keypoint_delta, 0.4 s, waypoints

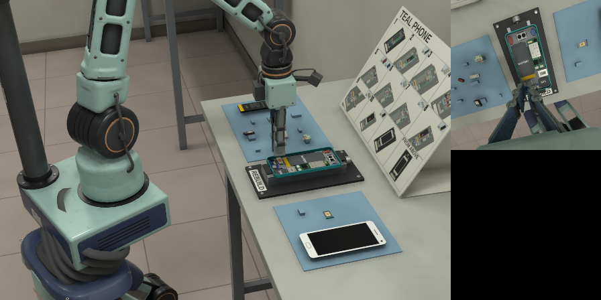R 79 792 1234, 1 100 0, 18 0 -98, 8. Base. Camera 862, -3 54 84, 100 5 0

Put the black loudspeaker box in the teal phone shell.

R474476578525504495486494450
